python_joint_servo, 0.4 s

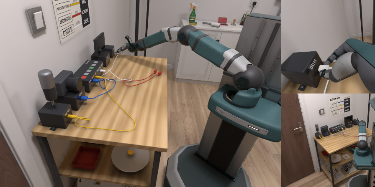R joints 93 66 53 -3 73, 52 -867 45, 54 -67 -50, -80 -60 -6, 4, tips 14 34 124, 16 62 125, 7 45 65. Torso joints 480. Base. Camera 858 134 525, -61 -57 -55, -70 71 5
arm.servo_j([1.622, 1.160, 0.919, -0.053, 1.282])
arm.gripper.move(0.004)
arm.move_thumb(0.014, 0.034, 0.124)
arm.move_index(0.016, 0.062, 0.125)
arm.move_middle(0.007, 0.045, 0.065)
torso.move(0.480)
base.move(0.000, 0.000, 0.000)

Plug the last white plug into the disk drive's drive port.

arm.servo_j([1.620, 1.168, 0.900, -0.041, 1.276])
arm.gripper.move(0.000)
arm.move_thumb(0.016, 0.041, 0.122)
arm.move_index(0.017, 0.053, 0.123)
arm.move_middle(0.006, 0.045, 0.065)
